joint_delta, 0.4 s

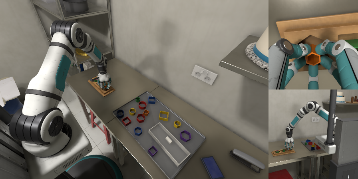R joints -41 53 88 0 39 8, 504 390 841, 0 0 -100, 84 54 0, 23, tips 0 -20 146, 19 -6 146, 11 16 146, -11 16 146, -18 -6 146. Torso joints 737. Base. Camera 140 -377 1595, 49 54 -69, 76 -65 3

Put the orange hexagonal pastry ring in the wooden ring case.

R500508498500494500485t500504498i494503497m496494497r504495497l505502497 B500500500
